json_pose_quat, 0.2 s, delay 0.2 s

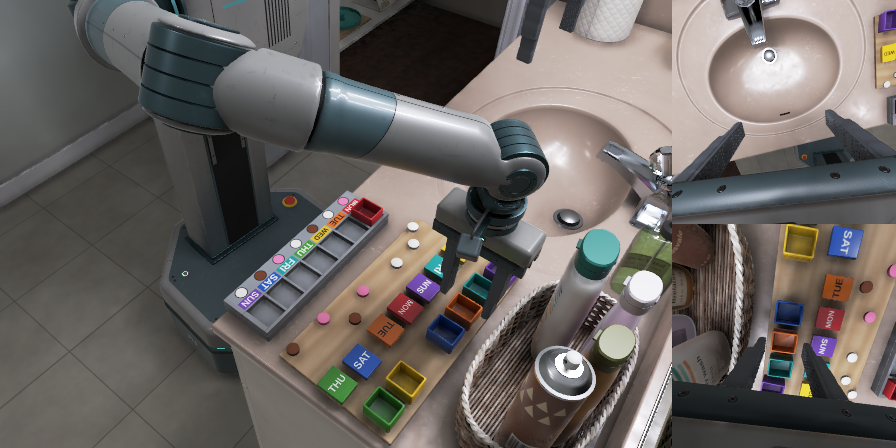R 710 -118 63, 0 0 -100, -100 -8 0, 57. L 550 283 243, 0 0 -100, 0 -100 0, 128. Camera 899 -579 726, -47 48 -74, 71 70 0
{"right": {"position": [0.710, -0.118, 0.063], "rotation": [0.000, -0.734, 0.679, 0.000], "gripper": 0.057}, "left": {"position": [0.550, 0.283, 0.243], "rotation": [0.000, -1.000, -0.001, 0.001], "gripper": 0.128}}

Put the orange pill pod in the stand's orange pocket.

{"right": {"position": [0.709, -0.119, 0.050], "rotation": [0.001, -0.734, 0.679, -0.001]}}
